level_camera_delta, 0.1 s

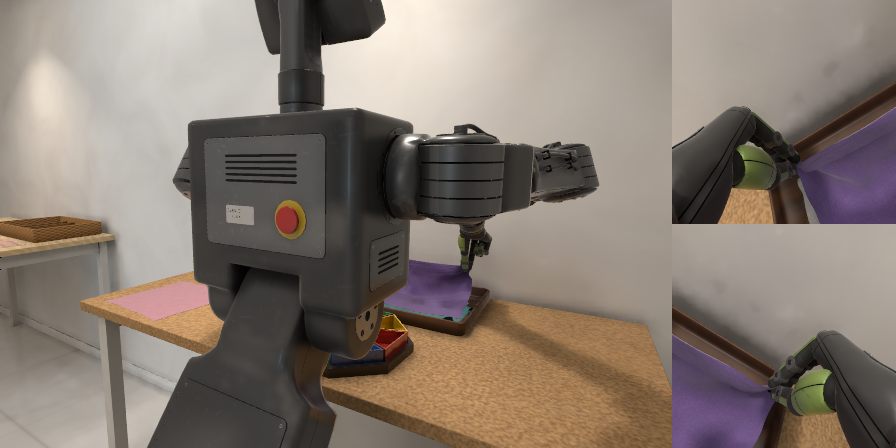R 365 272 1085, -1 99 12, 51 -10 85, 0, tips 15 39 125, 24 48 125, 7 50 126, -10 43 56, -22 42 51. L 193 277 1191, 13 99 6, -53 12 -84, 0, tips 14 -40 125, 25 -49 125, 6 -50 127, -10 -43 56, -22 -42 51. Base. Camera 386, 0 14 99, 100 -1 0

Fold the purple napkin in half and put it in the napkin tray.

R495503492496500502500t505538479i492482491m497481488r500500500l500500500 L495503491497500502500t506460479i493518491m498520488r500500500l501501501 B500500500
